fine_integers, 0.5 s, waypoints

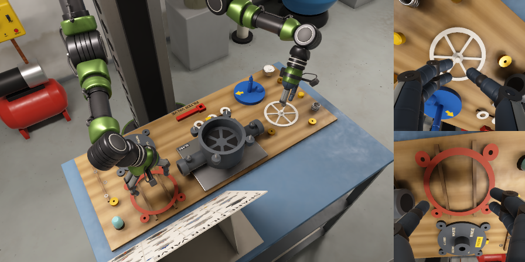R 597 -269 97, 0 0 -100, 0 -100 0, 90, tips 0 -54 146, 12 53 147, -12 53 147. L 566 297 98, 0 0 -100, 46 -89 0, 20, tips 0 19 145, 12 -18 147, -12 -18 147. Base. Camera 1060 -338 903, -54 28 -79, 52 86 -5
59692,-26902,9709,31390,62,-64,9007,0,-5447,14551,1152,5271,14701,-1152,5271,14701,56613,29671,9809,-30539,-7364,-49,1978,0,1897,14540,1151,-1791,14681,-1152,-1792,14681,0,0,0

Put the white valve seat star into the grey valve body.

59794,-26971,7108,31387,63,-69,9070,0,-5475,14548,1152,5293,14658,-1151,5293,14658,56712,29693,6462,-30538,-7361,-44,1963,0,1921,14548,1151,-1791,14703,-1151,-1791,14703,42,57,-1
